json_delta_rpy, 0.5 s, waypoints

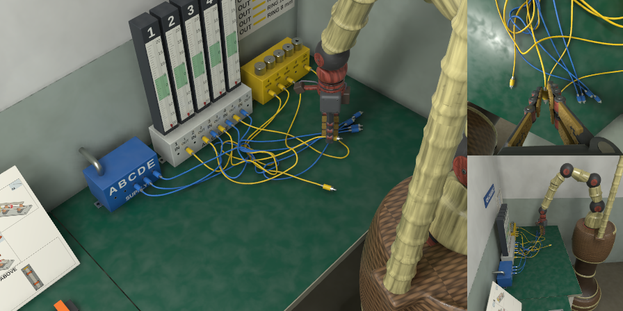R 512 29 104, -1 -5 -100, 87 -50 1, 12. Base. Camera -396 584 1186, 64 -20 -74, -36 -93 -6

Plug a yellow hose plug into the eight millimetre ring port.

{"arm": {"position": {"x": 76.2, "y": -23.7, "z": 9.7}, "rotation": {"roll": -0.5, "pitch": 0.5, "yaw": 36.6}, "grip": 0.00}, "base": {"forward": 0.1, "left": -0.1, "turn_left": 0.0}}
